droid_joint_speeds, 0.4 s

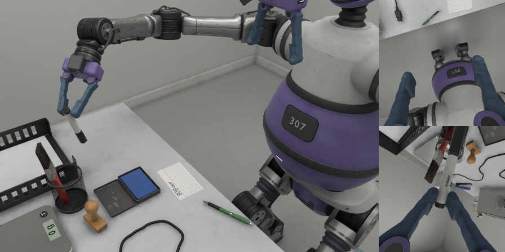R joints 91 41 -75 68 -85 53 -15, 732 -242 241, 63 47 -62, -62 78 -4, 15. L joints 147 13 -106 82 -35 98 -115, 375 35 404, 0 0 -100, 0 -100 0, 100. Torso joints 143. Camera 910 467 697, -48 -64 -60, -80 59 1

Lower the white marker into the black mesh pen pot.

[-0.29, -0.06, 0.15, 0.00, -0.05, -0.74, 0.03, 1.00, 0.00, 0.00, 0.00, 0.00, 0.00, 0.00, 0.00, 0.00, 0.000]
